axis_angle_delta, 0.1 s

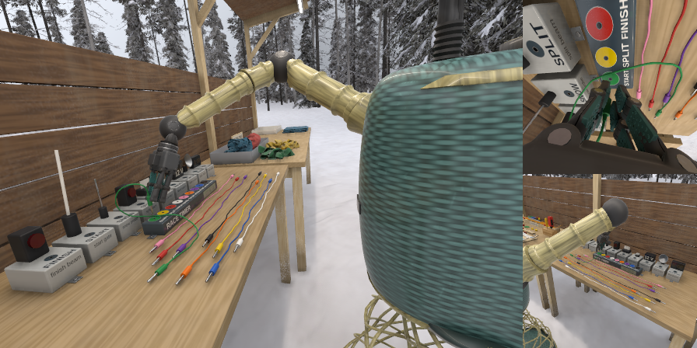R 807 -68 113, 16 44 -88, -94 35 0, 12. Base. Camera 251 591 368, 28 -92 -26, -96 -26 -9

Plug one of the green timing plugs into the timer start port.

position: 0.1 -0.2 -0.6; rotation: -0.16 0.97 0.18 0.1; gripper: 0.0
base: 0.0 0.0 0.0
